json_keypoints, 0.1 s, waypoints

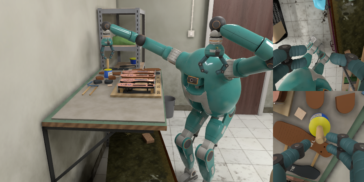R 450 -616 173, 0 0 -100, 95 -30 0, 26, tips 0 -22 146, 12 21 147, -12 21 147. L 367 273 199, 0 0 -100, 65 -76 0, 35, tips 0 27 130, 12 -26 131, -12 -26 131. Base. Camera 1284 868 466, -57 -76 -33, -80 60 -1
{"right": {"points": [450.8, -616.2, 292.7, 428.5, -609.2, 172.8, 472.5, -623.0, 172.6], "thumb": [0.0, -22.1, 145.7], "index": [11.5, 21.0, 146.9], "middle": [-11.5, 21.3, 146.8]}, "left": {"points": [367.3, 273.1, 318.9, 385.3, 251.8, 199.0, 349.3, 293.5, 198.8], "thumb": [0.0, 26.5, 129.7], "index": [11.5, -25.5, 130.7], "middle": [-11.5, -25.6, 130.9]}, "base": [0.0, 0.0, 0.000]}

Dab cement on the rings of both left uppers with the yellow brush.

{"right": {"points": [451.4, -616.4, 251.1, 429.7, -608.7, 131.1, 473.8, -622.2, 131.1], "thumb": [0.0, -22.4, 145.2], "index": [11.5, 21.7, 147.1], "middle": [-11.5, 21.0, 147.2]}, "left": {"points": [367.0, 271.8, 318.9, 385.2, 252.3, 198.8, 349.2, 293.0, 199.0], "thumb": [0.0, 26.1, 129.6], "index": [11.5, -24.8, 130.6], "middle": [-11.5, -25.1, 130.8]}, "base": [0.0, 0.1, 0.000]}
